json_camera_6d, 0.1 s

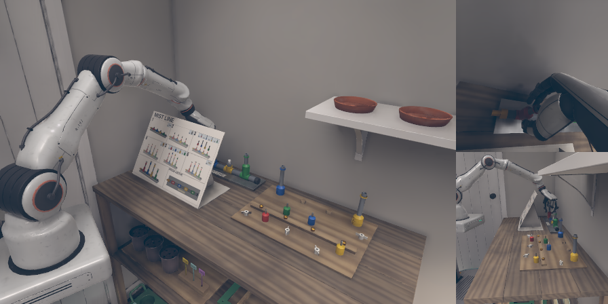R -135 -24 1369, -11 92 37, 87 -8 48, 42, tips 21 35 176, 33 98 178, 9 97 178, -14 56 91, -31 56 82. Base. Camera 639, 2 -91 -41
{"arm": {"position": [-0.135, -0.024, 1.369], "rotation": [-0.474, -0.374, 0.797, 0.873, -0.084, 0.480], "gripper": 0.042, "thumb": [0.021, 0.035, 0.176], "index": [0.033, 0.098, 0.178], "middle": [0.009, 0.097, 0.178], "ring": [-0.014, 0.056, 0.091], "little": [-0.031, 0.056, 0.082]}, "base": [0.000, 0.000, 0.000]}

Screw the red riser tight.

{"arm": {"position": [-0.135, -0.018, 1.372], "rotation": [-0.473, -0.376, 0.797, 0.874, -0.085, 0.478], "gripper": 0.042, "thumb": [0.021, 0.035, 0.176], "index": [0.033, 0.098, 0.178], "middle": [0.009, 0.098, 0.177], "ring": [-0.014, 0.056, 0.092], "little": [-0.031, 0.056, 0.084]}, "base": [0.000, 0.000, 0.000]}
